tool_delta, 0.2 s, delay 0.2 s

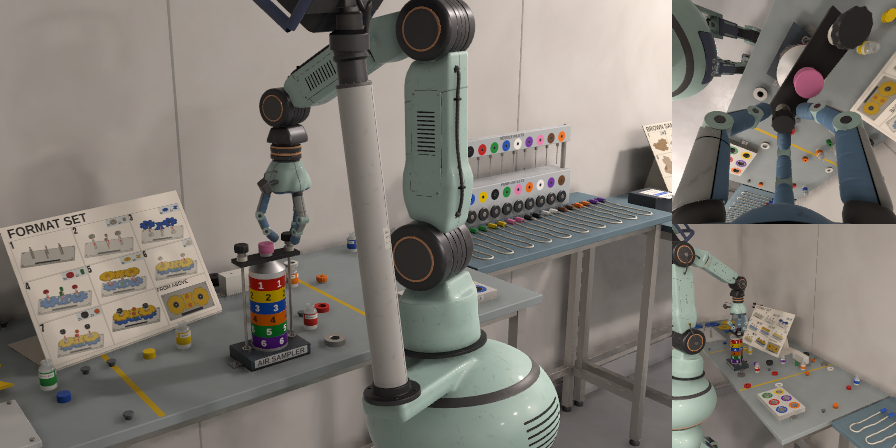R -105 445 1499, -2 100 -1, -60 0 80, 33, tips 0 -25 147, 21 12 146, -21 12 147. Base. Camera 1539, -1 27 96, 100 2 0

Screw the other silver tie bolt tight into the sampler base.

R500500500500500405498t500503500i498499500m502499500 B500500500
